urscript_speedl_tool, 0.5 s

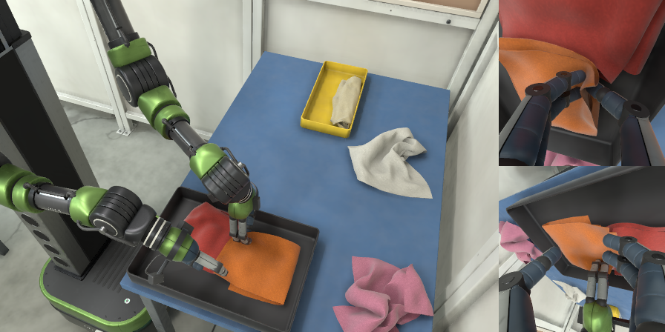R -83 783 397, 51 86 5, -73 41 54, 50, tips 0 -34 145, 12 33 147, -12 33 147. L -11 861 517, 4 97 -25, 39 21 90, 0, tips 0 12 146, 12 -4 147, -12 -4 147. Base. Camera 892, 0 75 66, 100 0 0

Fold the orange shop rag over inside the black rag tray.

speedl(in_tool([0.000, 0.000, 0.000, 0.00, 0.00, 0.00]), a=5) # right
rq_move(153) # right
set_thumb([0.000, 0.000, 0.000]) # right
set_index([0.000, 0.000, 0.000]) # right
set_middle([0.000, 0.000, 0.000]) # right
speedl(in_tool([-0.010, -0.002, -0.036, 0.21, 0.02, 0.00]), a=5) # left
rq_move(254) # left
set_thumb([0.000, 0.001, -0.002]) # left
set_index([0.000, 0.000, 0.000]) # left
set_middle([0.000, 0.000, 0.000]) # left
set_base([0.000, 0.000, 0.000])
